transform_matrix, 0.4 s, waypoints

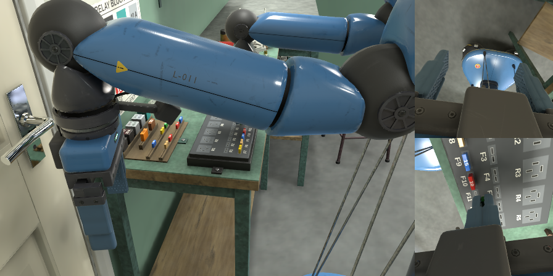R 328 -263 882, 0 -1 -100, 97 -26 0, 4. L 558 172 988, 0 0 -100, 0 -100 0, 94. Base. Camera 438 538 1303, -2 -86 -51, -100 5 -4
right matrix: 0.259 0.966 0.000 0.328 0.966 -0.259 -0.005 -0.263 -0.005 0.001 -1.000 0.882; gripper: 0.004
left matrix: 1.000 0.000 0.000 0.558 0.000 -1.000 0.000 0.172 0.000 0.000 -1.000 0.988; gripper: 0.094
base: 0.000 0.000 0.000

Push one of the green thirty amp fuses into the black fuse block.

right matrix: 0.259 0.966 0.000 0.319 0.966 -0.259 -0.002 -0.257 -0.002 0.000 -1.000 0.876; gripper: 0.000
